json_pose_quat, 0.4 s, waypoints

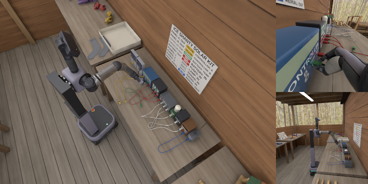R 597 -322 850, 64 -30 -70, -42 -91 0, 2, tips 10 29 103, 13 49 105, 6 38 52, -8 36 47. Base. Camera -215 -951 2340, 38 35 -86, 69 -73 1
{"arm": {"position": [0.597, -0.322, 0.850], "rotation": [0.082, 0.901, -0.201, 0.376], "gripper": 0.002, "thumb": [0.010, 0.029, 0.103], "index": [0.013, 0.049, 0.105], "middle": [0.006, 0.038, 0.052], "ring": [-0.008, 0.036, 0.047]}, "base": [0.000, 0.000, 0.000]}

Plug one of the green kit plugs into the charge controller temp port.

{"arm": {"position": [0.594, -0.322, 0.851], "rotation": [0.081, 0.901, -0.200, 0.377], "gripper": 0.004, "thumb": [0.009, 0.026, 0.104], "index": [0.013, 0.051, 0.106], "middle": [0.006, 0.038, 0.053]}}
